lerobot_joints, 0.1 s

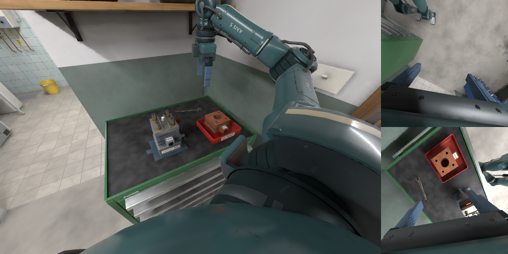R joints 115 74 -89 88 -83 115 143, 410 -465 267, 0 0 -100, -80 60 0, 110. L joints 1 116 14 106 120 -96 21, 351 416 275, 0 0 -100, 0 100 0, 110. Torso joints 484. Base. Head -46 42. Camera 88 -60 459, 52 -53 -67, -72 -70 0
{"right_j1.pos": 115.5, "right_j2.pos": 73.9, "right_j3.pos": -89.3, "right_j4.pos": 88.5, "right_j5.pos": -83.2, "right_j6.pos": 115.2, "right_j7.pos": 143.2, "right_grip.pos": 100, "left_j1.pos": 1.0, "left_j2.pos": 116.3, "left_j3.pos": 14.2, "left_j4.pos": 106.1, "left_j5.pos": 119.6, "left_j6.pos": -96.0, "left_j7.pos": 20.7, "left_grip.pos": 100, "t1.pos": 484.4, "forward.pos": 0.0, "left.pos": 0.0, "turn_left.pos": 0.0, "pan.pos": -45.8, "tilt.pos": 41.8}

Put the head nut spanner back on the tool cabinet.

{"done": true}
